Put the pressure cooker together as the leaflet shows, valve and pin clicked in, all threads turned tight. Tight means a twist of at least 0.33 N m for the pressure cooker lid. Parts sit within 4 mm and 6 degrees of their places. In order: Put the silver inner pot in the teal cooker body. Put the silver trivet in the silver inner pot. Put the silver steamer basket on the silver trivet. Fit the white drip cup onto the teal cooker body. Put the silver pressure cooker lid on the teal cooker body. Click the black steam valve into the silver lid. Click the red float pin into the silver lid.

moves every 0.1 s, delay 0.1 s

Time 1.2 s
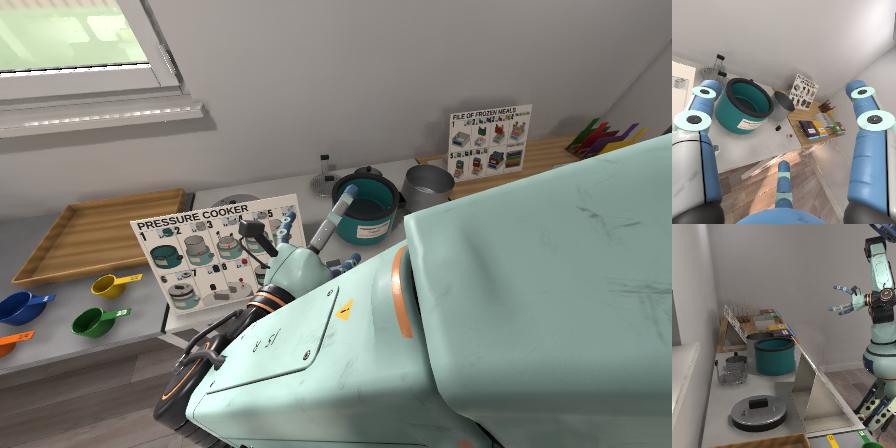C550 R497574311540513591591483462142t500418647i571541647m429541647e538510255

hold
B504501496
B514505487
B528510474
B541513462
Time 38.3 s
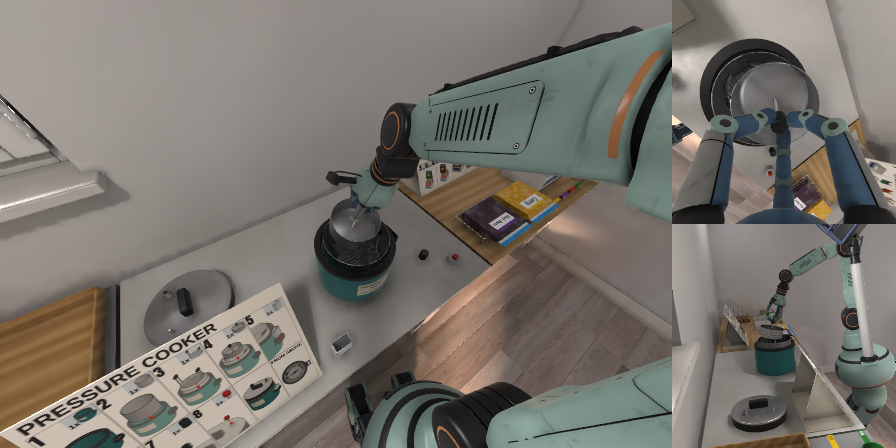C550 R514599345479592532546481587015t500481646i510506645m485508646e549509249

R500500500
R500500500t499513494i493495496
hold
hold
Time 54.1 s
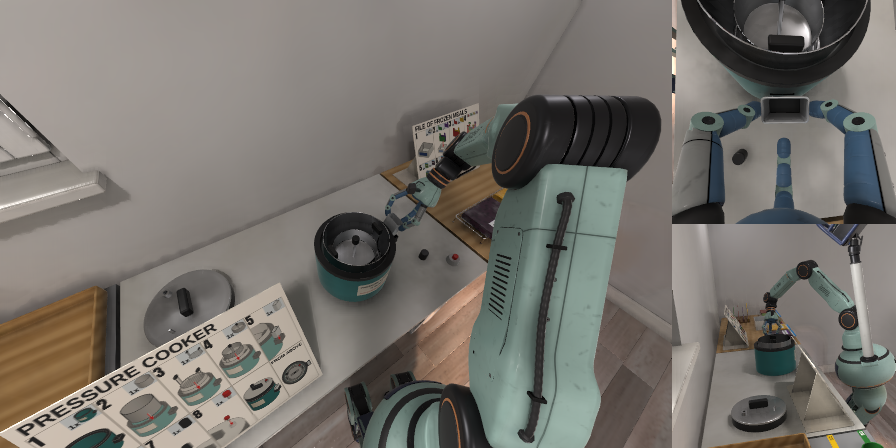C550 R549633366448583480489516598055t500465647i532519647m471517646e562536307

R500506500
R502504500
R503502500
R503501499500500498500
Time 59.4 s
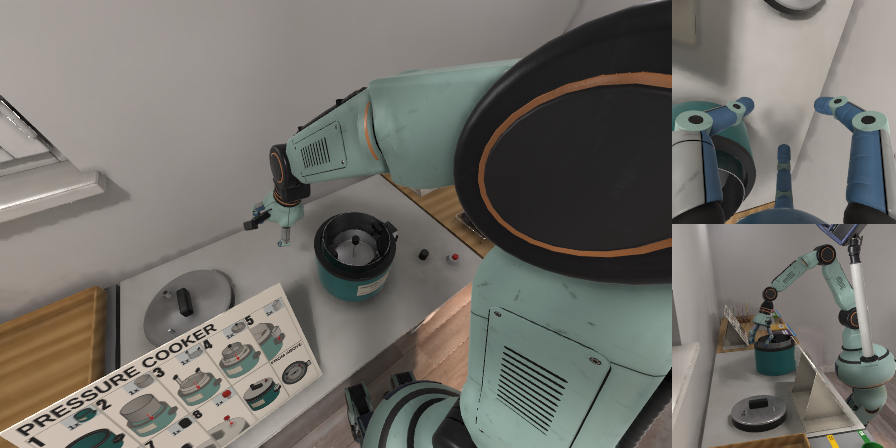C550 R458616344466592521472469591076t500454646i540523646m461523646e530517275

R453516479500495501500
R454516479500495500500
R453518477500495499500
R453518476499495499500
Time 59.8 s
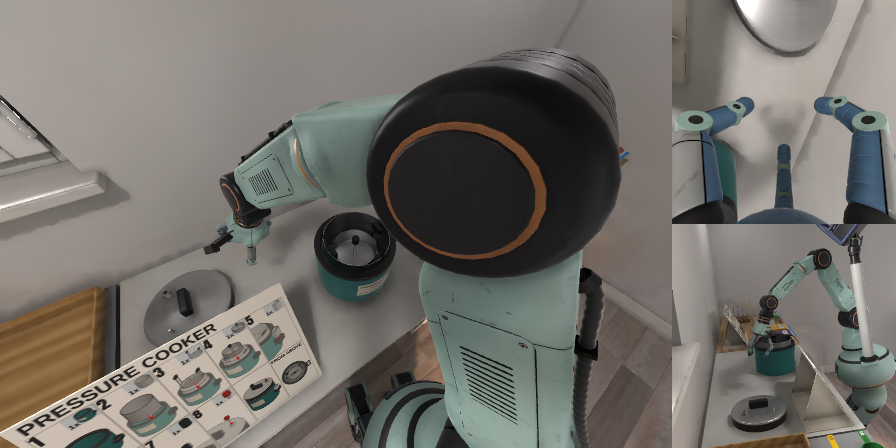C550 R438623335465592519466469589076t500454646i540523646m461523646e519522278

R454518476497496496500
R456517476496496493500
R459516478495496490500
R464514480494496487500
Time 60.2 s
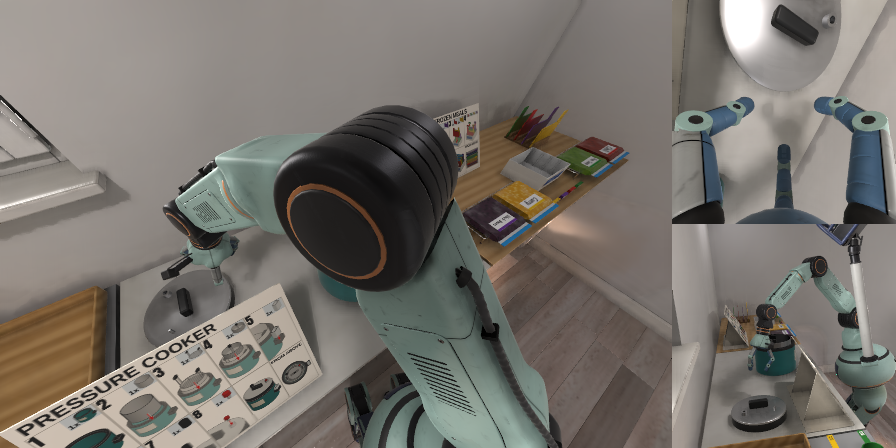C550 R418631325470594513459474587076t500454646i540523646m461523646e503531279

R469513482493496487500
R471512483494497488500
R473512483496497489500
R474512483497497490500
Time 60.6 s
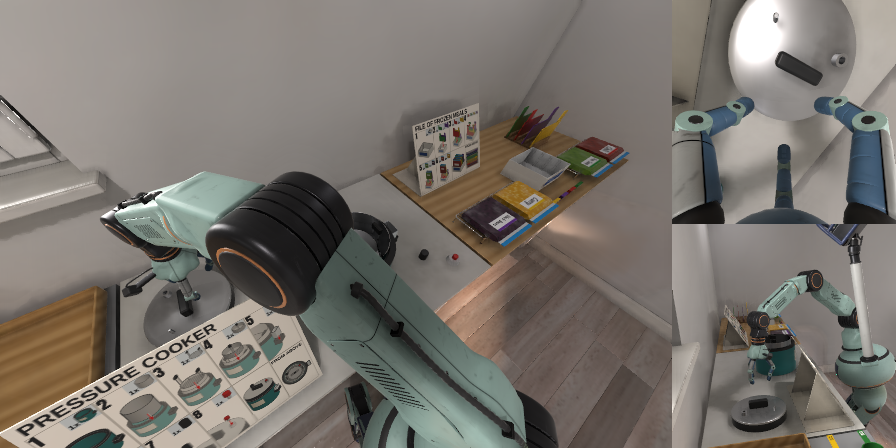C550 R403637315491600503450493586076t500454646i540523646m461523646e482551280

R477513484498498493500
R482513486499498496500
R490508491
hold
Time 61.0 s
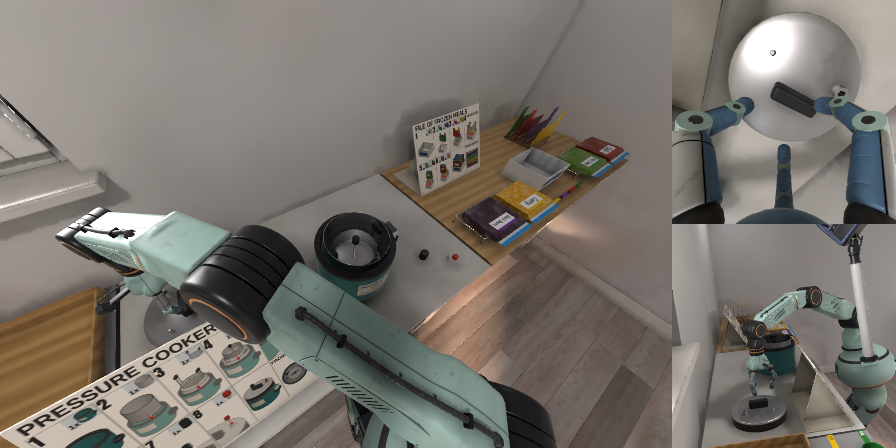C550 R395642309500600500447500585076t500454646i540523646m461523646e474563278

hold
hold
hold
hold
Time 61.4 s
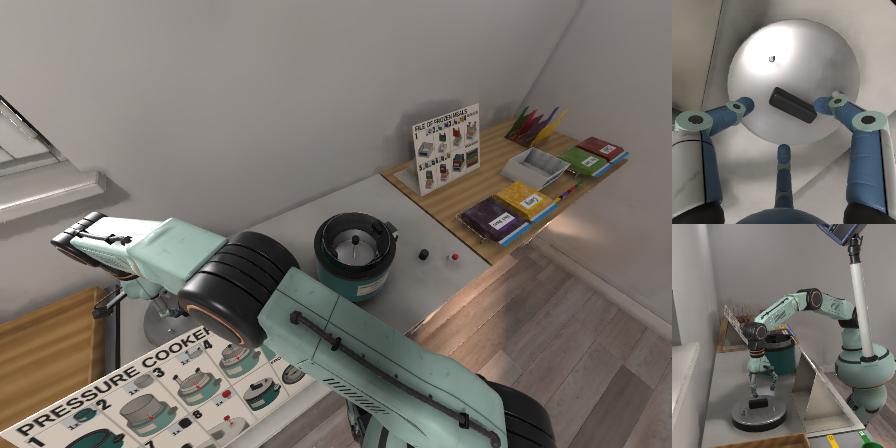C550 R394643308500600500447500585076t500454646i540523646m461523646e473564278

hold
R498512502500499500500t500503500i496497500m504497500
R496524503t500516497i480488495m520488495
R497527503t500504500i494497500m506497500
R499523501t500518496i479488493m521488493
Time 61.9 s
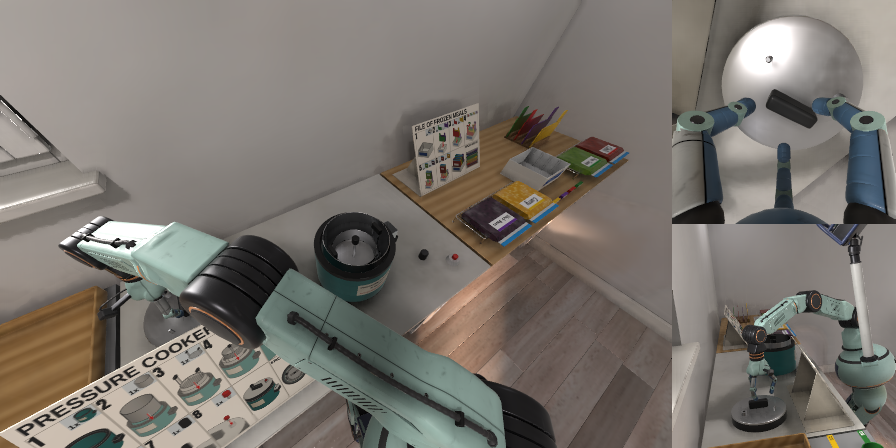C550 R393648309500600500446500584064t500459646i535520646m466519646e472568279

R500520500t500495502i508505502m492505502
R500517500t500494502
R499510501t500491502i513507504
R500504501t500496500
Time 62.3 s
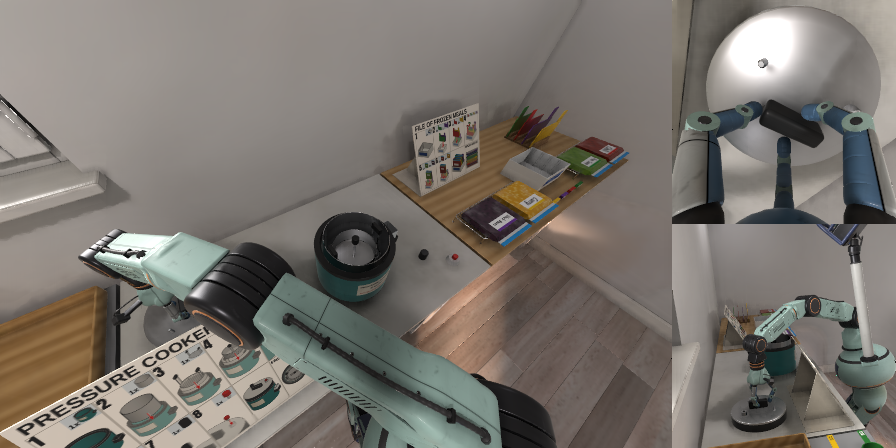C550 R392656309500600500446500584056t500462646i530518645m470517645e470572279

Rt500499500
hold
Rt500501500
hold
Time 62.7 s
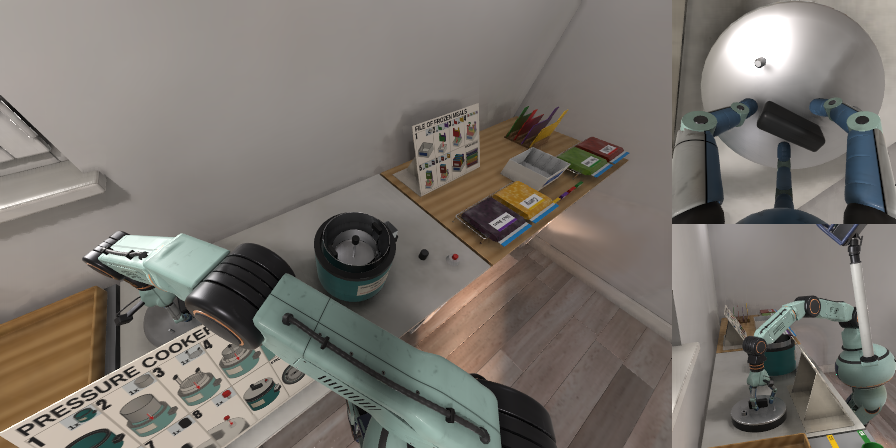C550 R393658310500600500446500584067t500458647i536520647m465520646e470572279

hold
Rt500505500i495497500m504498500
hold
Rt500505500m504498500
Rt500505500i495497500m504498500
Rt500505500i495497500m504498500
